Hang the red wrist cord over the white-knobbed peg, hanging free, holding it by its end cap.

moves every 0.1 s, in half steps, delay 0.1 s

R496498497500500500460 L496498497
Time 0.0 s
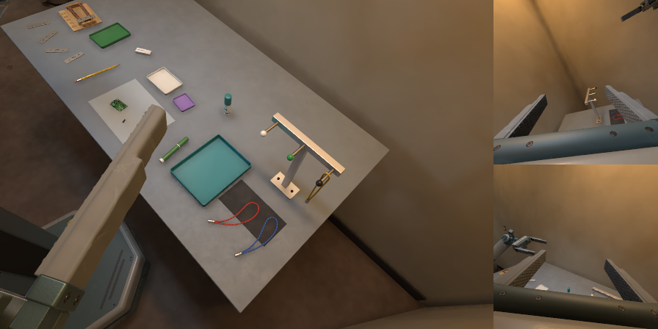C560 R467538284528507596596507472128e423613231 L443571401586507450450528418128e328624410

R502528500494504499460e485516471
R510576504484512499460e464536451
R519620507474518500460e442558450
R521646508468522497460e429566466
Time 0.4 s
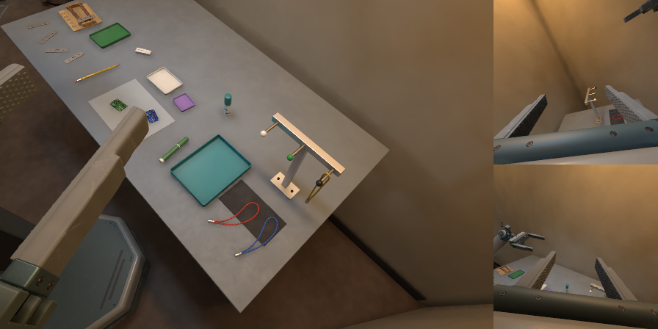C560 R469544285531512594595506468071e421615228 L443571401586507450450528418128e328624410

R523656508468524495482e419570484
R523658508469524493500e410574495
R525656510473526489500e400576505 L498498500
R525654508476526486500e386578513
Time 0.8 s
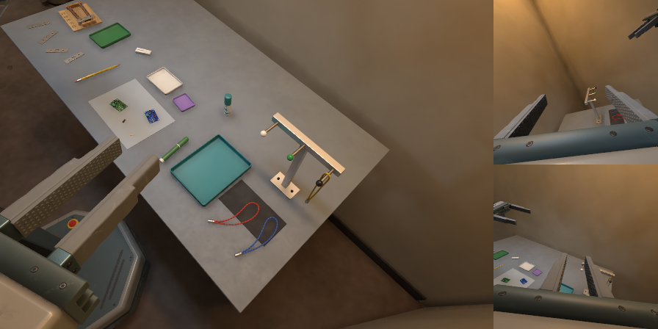C560 R473571287545527586589496455038e405629224 L443571401586507450450528418128e328624410

R525654508483528483500
R523650510488530478500
R522646512496530473500
R520642515503530468500
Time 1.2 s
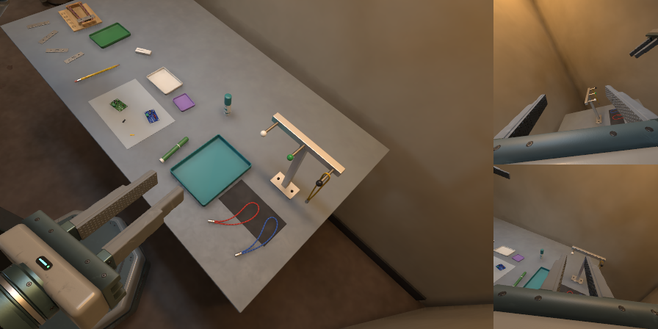C560 R477592288558528577582485444038e390638226 L443571401586507450450528418128e328624410

R518632515514530466500e313552572
R516624515520528463500e326538572
R513612516528528464500e351524554
R513606516534528467500e384514515
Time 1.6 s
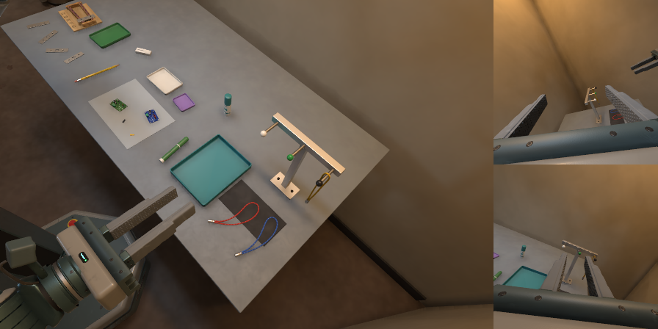C560 R481614292573508568568475431038e357648237 L443571401586507450450528418128e328624410

R510590512534524477500e423508489
R510574504529520487500
R506556501521516493500
R503542505517512495500
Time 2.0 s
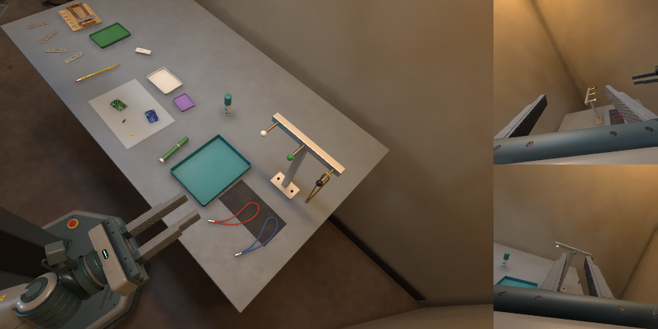C560 R482625294579491560558479421038e348649235 L443571401586507450450528418128e328624410

R503538507515510496500e506500452
R503538507514510498500e508500463
R505552507517512505500e493500515
R510578516522518514500e471496599
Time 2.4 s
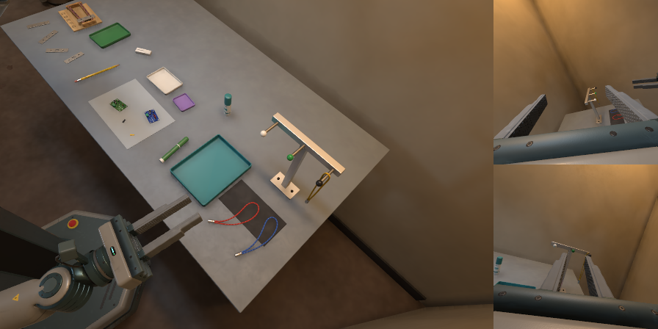C560 R483633295583484554552486416038e348649230 L443571401586507450450528418128e328624410

R512600524522522524500
R513612531519524534500
R513600531512522537500
R512584522506520536500e560504407
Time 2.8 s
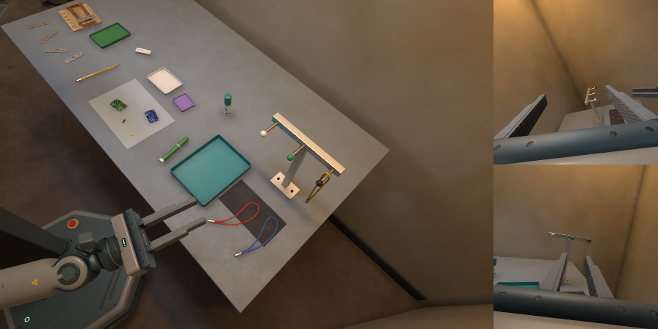C560 R486648300590492543543502410038e344648245 L443571402586507450450528418128e328624410

R508570512501516533500e582502372
R505568507499514532500e586496387
R505574509494514537500e584490423
R505578517491514543500e580488459
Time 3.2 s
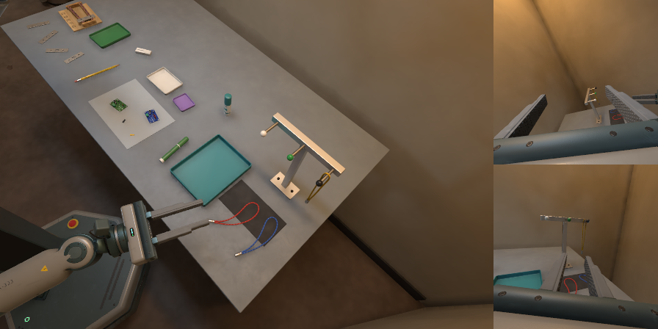C560 R487657302593505535535509407038e353649231 L443571401586507450450528418128e328624410

R505580521488514549500e578488485
R503582521485514550500e572486506
R503578519483514550500
R501574516483514550500
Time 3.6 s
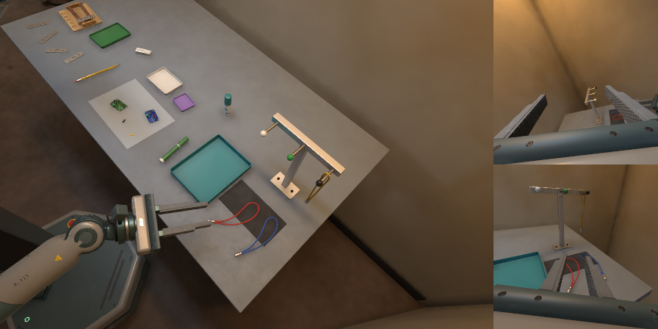C560 R489670305592529527525511404038e364647227 L443571402586507450450528418128e328624410

R499572516481514550500
R497568516481514550500
R500562514482514546500
R500554514483512542500
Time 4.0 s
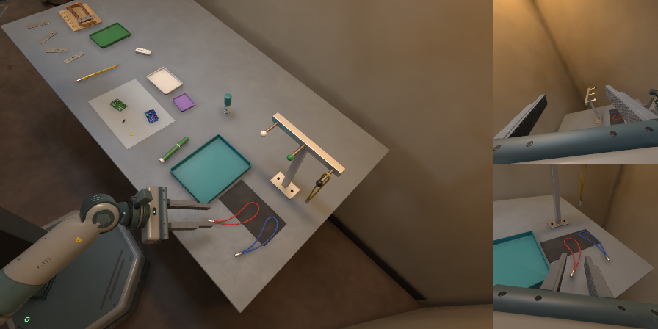C560 R489682308581556514514506401038e376644236 L443571401586507450450528418128e328624410

R498546512486510534500
R497534508487506526500e544480538
R496520501493504517500e531486521
R498508500e521490510
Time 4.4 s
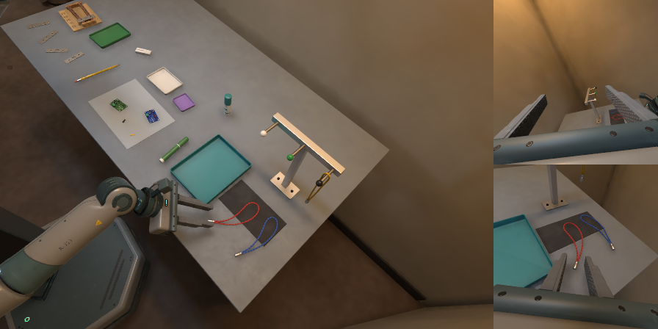C560 R489688310572569507509501400038e381641242 L443571401586507450450528418128e328624410

Re509496506
hold
hold
hold
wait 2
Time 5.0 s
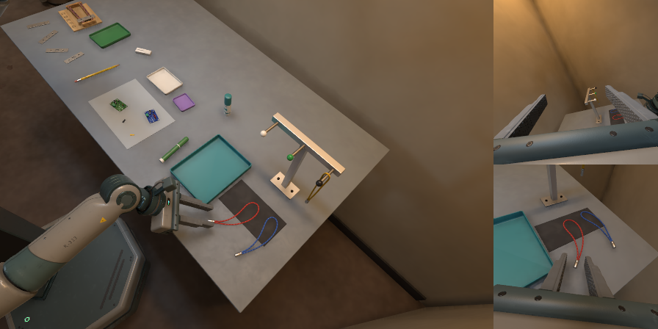C560 R489689310570571506508500400038e383640243 L443571401586507450450528418128e328624410

R496496497
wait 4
R498500498
R500504498
R503508496
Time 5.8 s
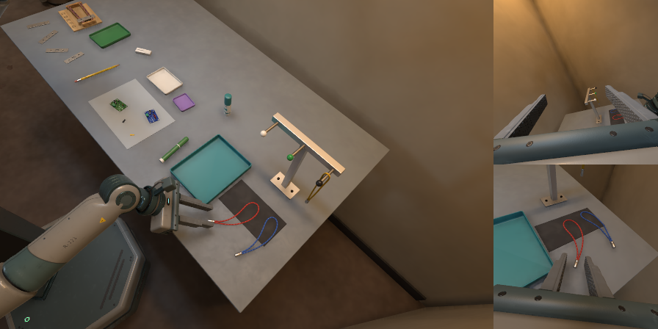C560 R489689309570571506508500400038e383640243 L443571401586507450450528418128e328624410

R507510497
R507510497498500500500
R506510499e516492501
R504510499e519492495
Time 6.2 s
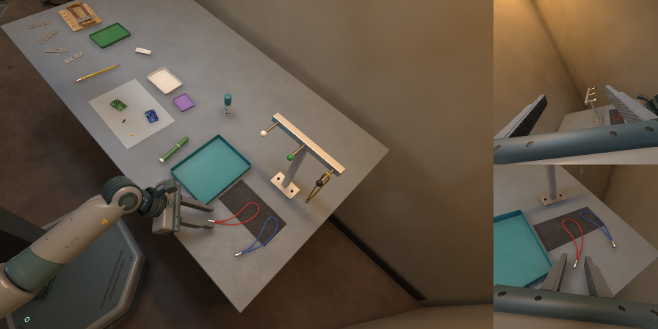C560 R490691309570571506508500400038e384640243 L443571401586507450450528418128e328624410

R502512498e522492490
R500512498e518494491
R498510498e513496494
R498508498
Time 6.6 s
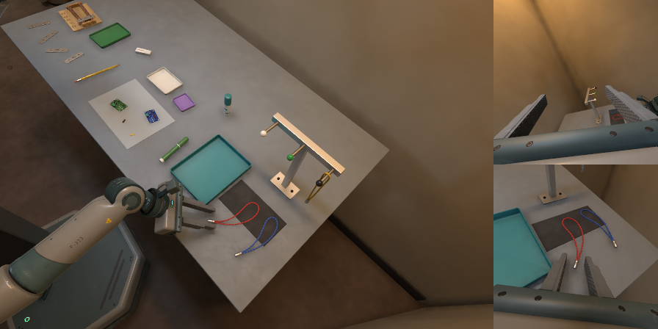C560 R491693309571571505508499400038e386639242 L443571401586507450450528418128e328624410

R498508498
R498508500
R498508500
R498508500
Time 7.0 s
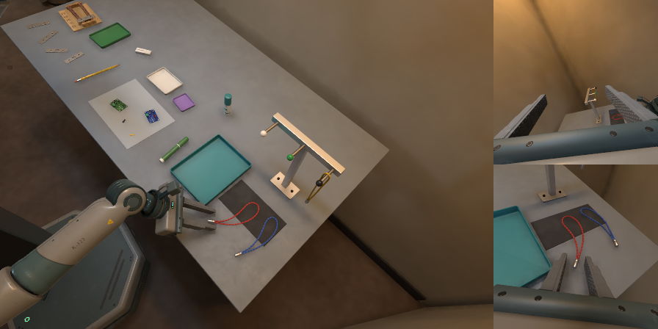C560 R491695309571571505508499400038e387639242 L443571401586507450450528418128e328624410

R498508498
R496506497
R498498498
hold
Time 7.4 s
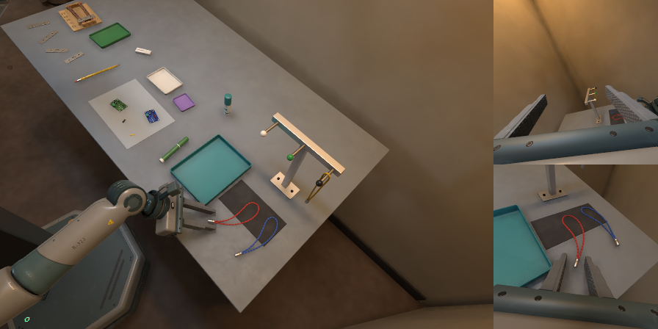C560 R491695309571570506509500400038e387639242 L443571401586507450450528418128e328624410

hold
hold
hold
hold
R498498498500502500462
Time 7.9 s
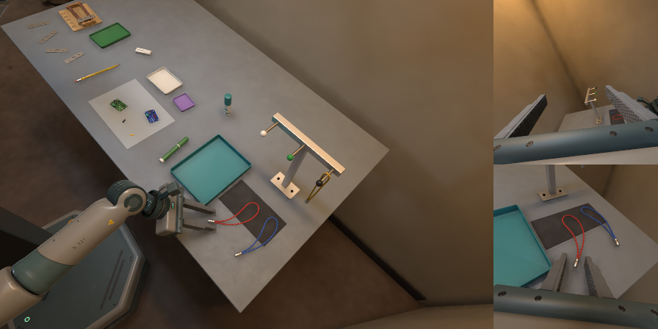C560 R491695309571571506509499400038e387639242 L443571401586507450450528418128e328624410

hold
hold
hold
R496498497
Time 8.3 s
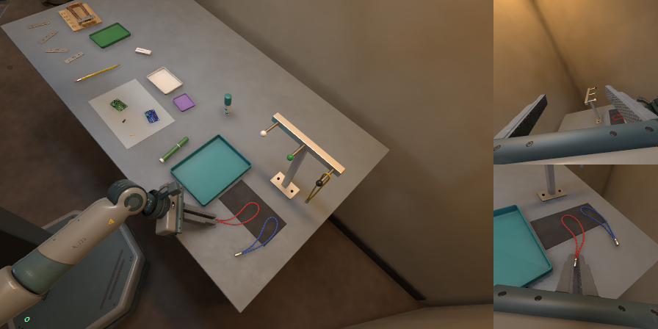C560 R491695309571571505508499400007e387639242 L443571401586507450450528418128e328624410

hold
hold
hold
R500478500500496498500
R502456500500492498500
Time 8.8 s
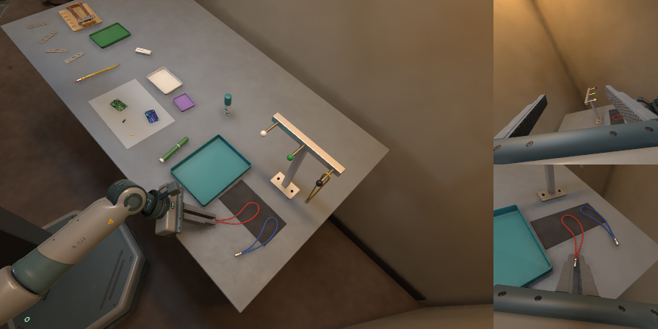C560 R491695309570571505508499400008e387639242 L443571401586507450450528418128e328624410

R506422503502486498500
R507396505502480498500
R509374506502476498500
R511360508503474496500
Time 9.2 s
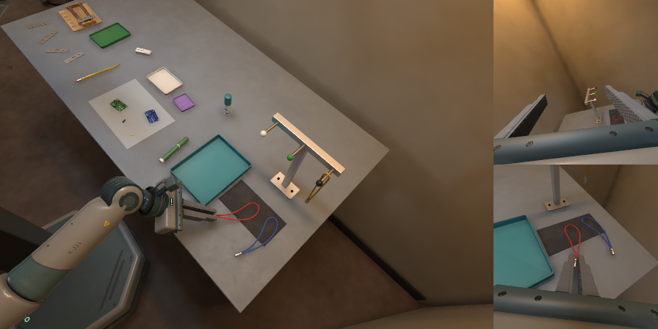C560 R492681310571570512517500401008e391638236 L443571401586507450450528418128e328624410

R512354512503472496500e551472462
R513350516503472496500e558466469
R514350523501472496500e566460479
R516350527501472496500e574452484
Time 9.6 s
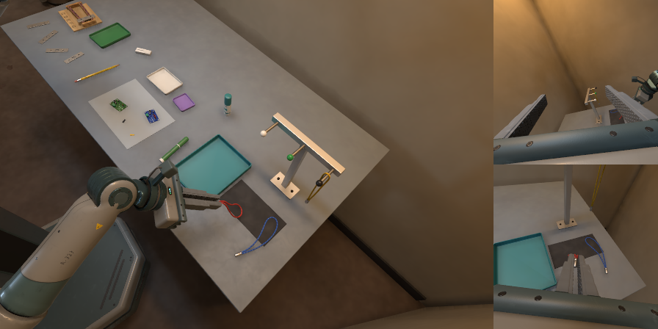C560 R494659312569568523531501405008e399633230 L443571401586507450450528418128e328624410

R519350534501470496500e579446491
R520352538503470496500e582438496
R521354544503468496500e583434504
R520356548503468496500e592416497
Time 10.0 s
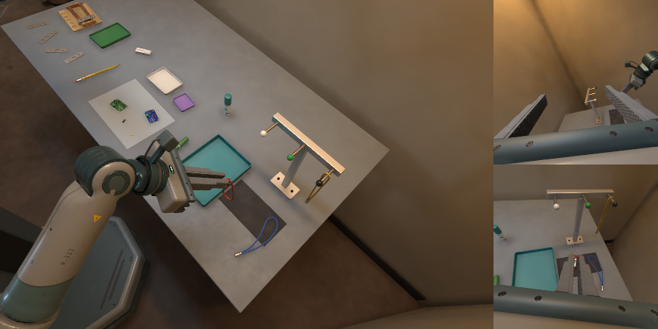C560 R497639317567567533544500410008e408627228 L443571401586507450450528418128e328624410

R520362550503470496500e597404492
R520370548503472496500e590404495
R517386543503476496500e580410497
R514402537502478498500e570412492
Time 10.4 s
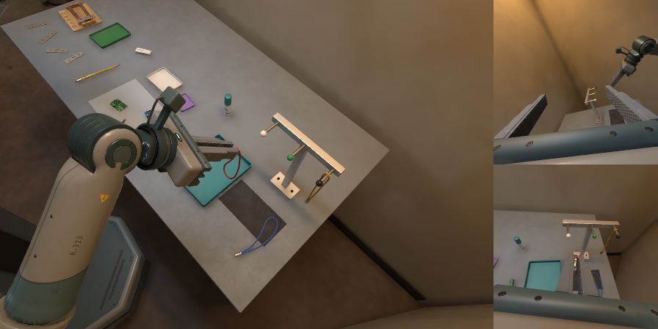C560 R501619325562565543557500418008e422614228 L443571401586507450450528418128e328624410

R509422528502482498500e556426491
R507442519e539444494
R502464511500492498500e520468499
hold
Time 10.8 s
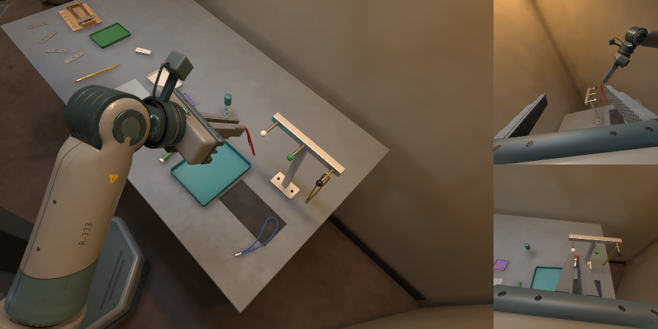C560 R503607329558565549564500423008e431602227 L443571401586507450450528418128e328624410

hold
hold
hold
hold
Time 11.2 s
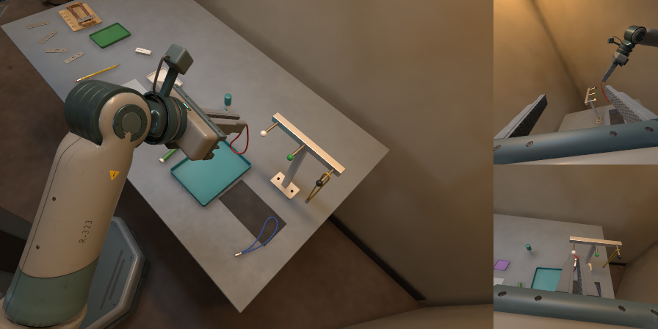C560 R503606330558564550565500424008e432600227 L443571401586507450450528418128e328624410

hold
hold
hold
hold
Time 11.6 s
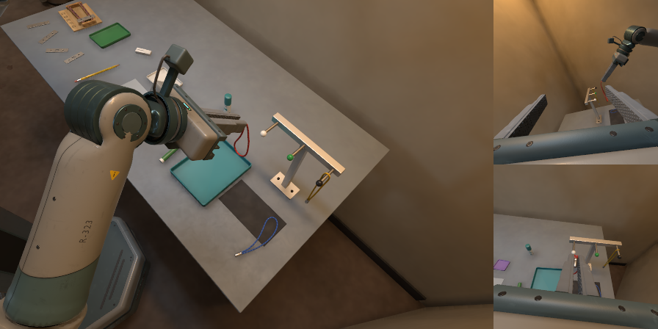C560 R503606330558564550565500424008e432600227 L443571401586507450450528418128e328624410

hold
hold
hold
hold
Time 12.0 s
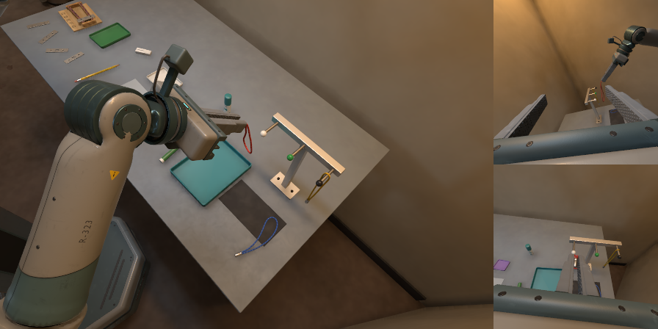C560 R503606330558564550565500424008e432600227 L443571401586507450450528418128e328624410

hold
hold
hold
hold
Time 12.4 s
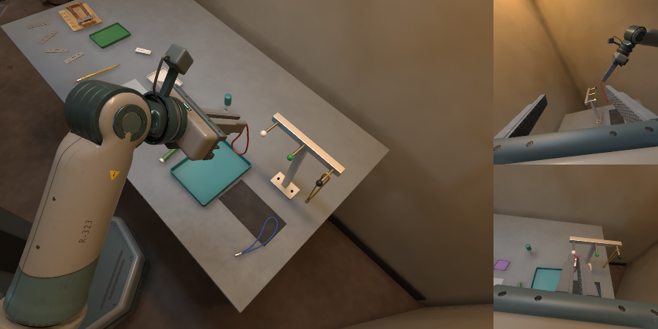C560 R503606330558564550565500424008e432600227 L443571401586507450450528418128e328624410

hold
hold
hold
hold
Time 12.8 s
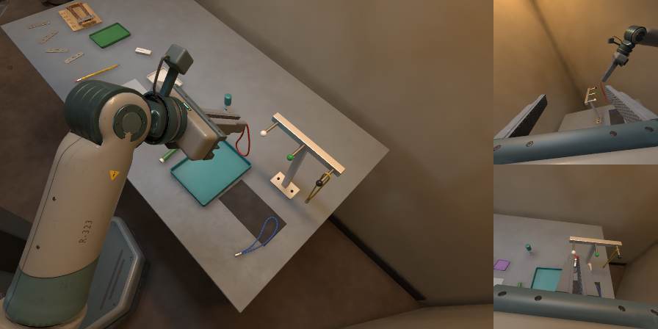C560 R503606330558564550565500424008e432600227 L443571401586507450450528418128e328624410

hold
hold
hold
hold
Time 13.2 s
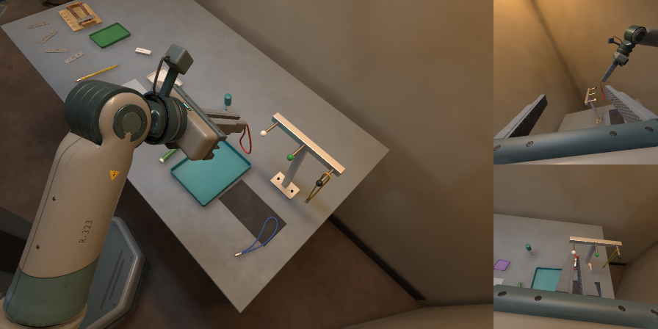C560 R503606330558564550565500424008e432600227 L443571401586507450450528418128e328624410

hold
hold
hold
hold
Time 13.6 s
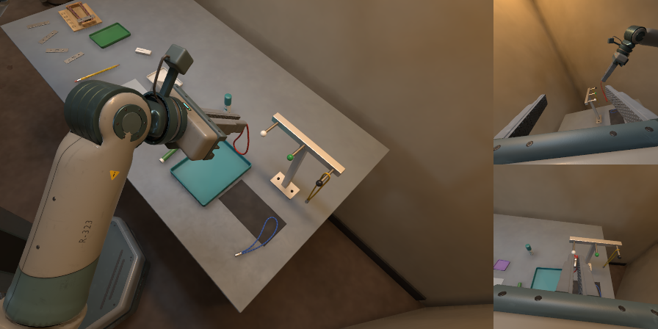C560 R503606330558564550565500424008e432600227 L443571401586507450450528418128e328624410

hold
hold
hold
hold
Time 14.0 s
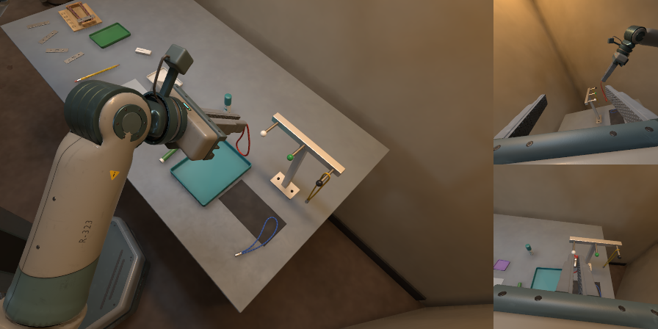C560 R503606330558564550565500424008e432600227 L443571401586507450450528418128e328624410

hold
hold
hold
hold
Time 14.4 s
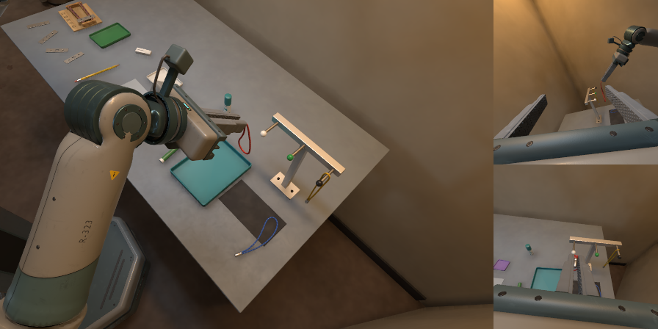C560 R503606330558564550565500424008e432600227 L443571401586507450450528418128e328624410

hold
hold
hold
hold
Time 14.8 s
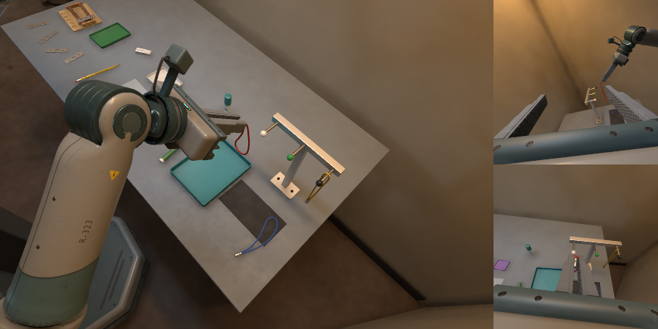C560 R503606330558564550565500424008e432600227 L443571401586507450450528418128e328624410

hold
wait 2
R507498505
R518500515
R530500527
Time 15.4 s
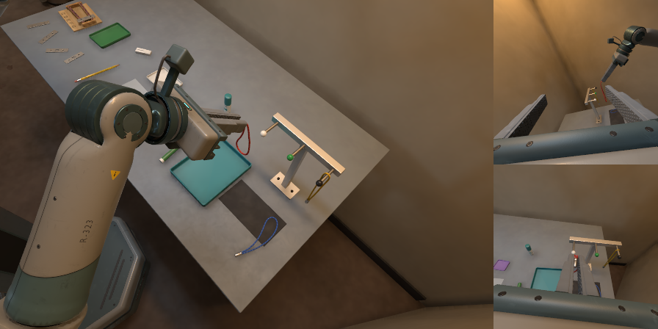C560 R504606330558564550565500424008e432600227 L443571401586507450450528418128e328624410

R538502537
R544500542e520466538
R545500544e527454535
R545498544e526450537
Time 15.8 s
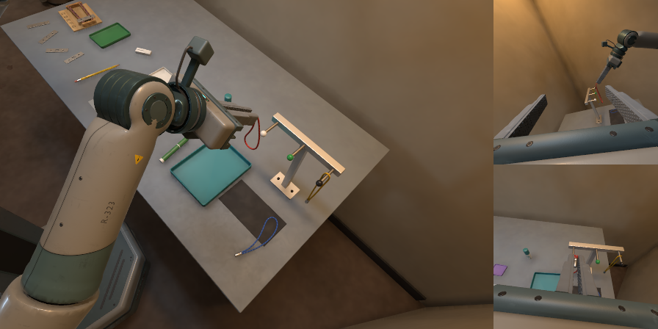C560 R511607337558564550565500424008e436595233 L443571401586507450450528418128e328624410

R545498544502500500500e526446537
R543500546e526442539
R535508546e524444537
R517520545502500498500e515460529
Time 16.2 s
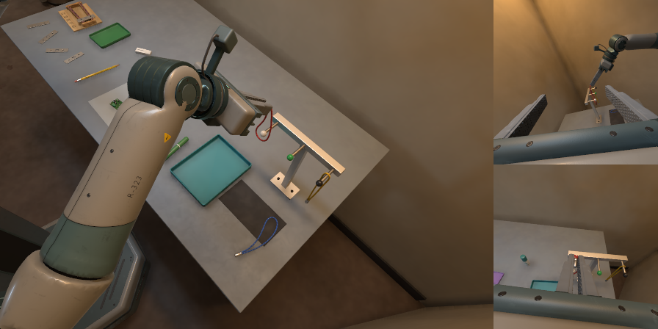C560 R517607344558564550565500424008e439589237 L443571401586507450450528418128e328624410

R497536542503500496500e504488525
R479552539e490516525
R469564537505500495500
R466580533505500495500
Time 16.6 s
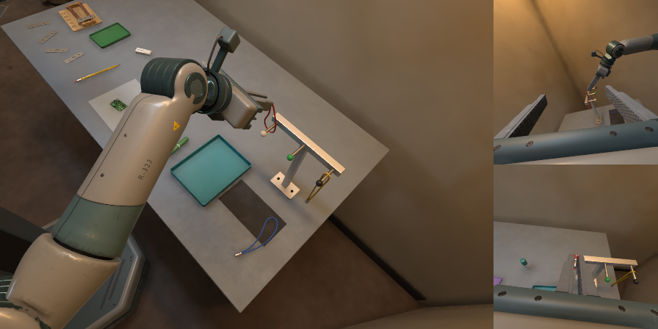C560 R518613351559563551565500424008e440585241 L443571401586507450450528418128e328624410

R471594528505500493500
R476604520505500493500
R484610513507500493500
R489612504507500493500
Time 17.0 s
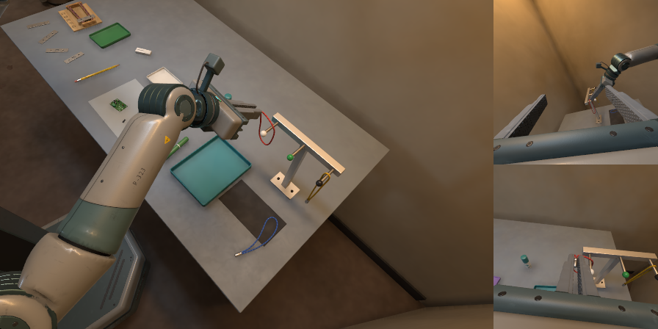C560 R514628355561560552565500424008e435594244 L443571401586507450450528418128e328624410

R497614495507500493500e456566511
R506614487507500493500
R513614482506500491500
R522608475505500493500
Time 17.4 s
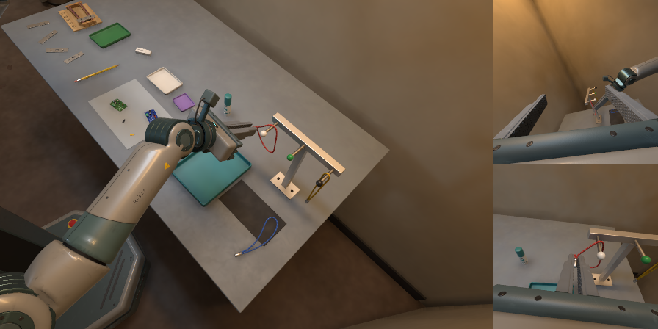C560 R514648354563555555565501424008e427606245 L443571401586507450450528418128e328624410

R527600470505500493500
R530586469505500495500
R527572470505500495500
R523554473
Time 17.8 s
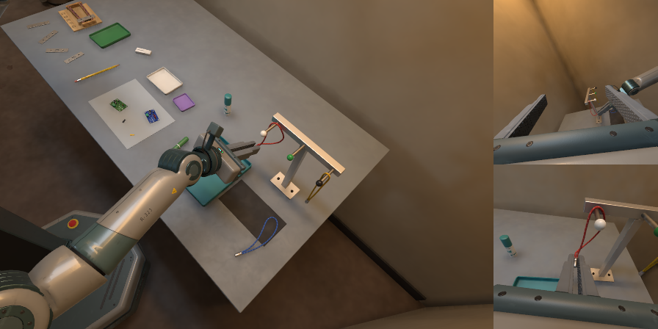C560 R519662350565552556565501424008e424610247 L443571401586507450450528418128e328624410

R518538479503500496500
R511522486
hold
hold
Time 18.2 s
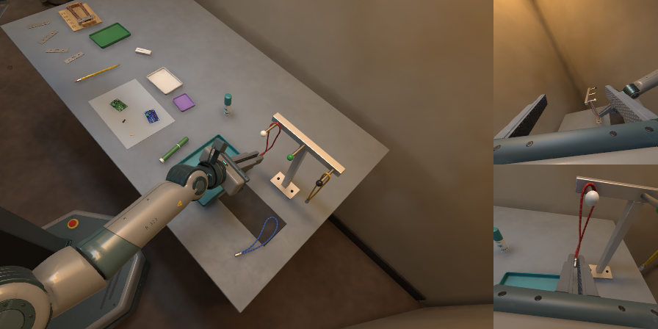C560 R522668348565550557565501424008e423610248 L443571401586507450450528418128e328624410

hold
hold
R496498497500500500540
R496498497500500500540
R496498497500500500530
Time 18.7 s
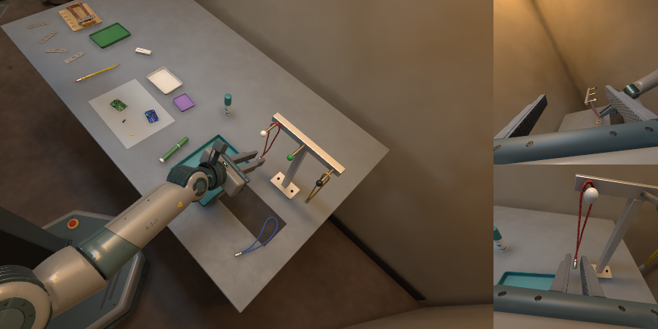C560 R522668348565550557565501424035e423610248 L443571401586507450450528418128e328624410

hold
R496496497
R486492487498500502500
R472486475495500503500
